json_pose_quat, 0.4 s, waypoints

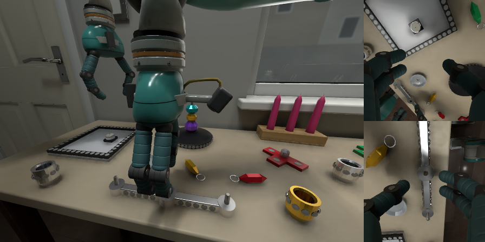R 343 69 59, 0 0 -100, -100 2 0, 40, tips 0 -29 145, 12 27 146, -12 28 146. L 504 262 159, -1 -1 -100, 86 -51 0, 49, tips 0 34 145, 12 -33 147, -12 -33 147. Base. Head 10 20. Camera 189 16 201, 93 16 -34, 17 -98 0
{"right": {"position": [0.343, 0.069, 0.059], "rotation": [0.001, 0.701, -0.713, -0.001], "gripper": 0.040, "thumb": [0.000, -0.029, 0.145], "index": [0.012, 0.027, 0.146], "middle": [-0.012, 0.028, 0.146]}, "left": {"position": [0.504, 0.262, 0.159], "rotation": [0.002, 0.870, 0.493, -0.004], "gripper": 0.049, "thumb": [0.000, 0.034, 0.145], "index": [0.012, -0.033, 0.147], "middle": [-0.012, -0.033, 0.147]}, "base": [0.000, 0.000, 0.000], "head": [0.174, 0.348]}

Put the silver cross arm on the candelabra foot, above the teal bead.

{"right": {"position": [0.343, 0.068, 0.019], "gripper": 0.028, "thumb": [0.000, -0.023, 0.145], "index": [0.012, 0.020, 0.146], "middle": [-0.012, 0.022, 0.146]}, "left": {"gripper": 0.050}}
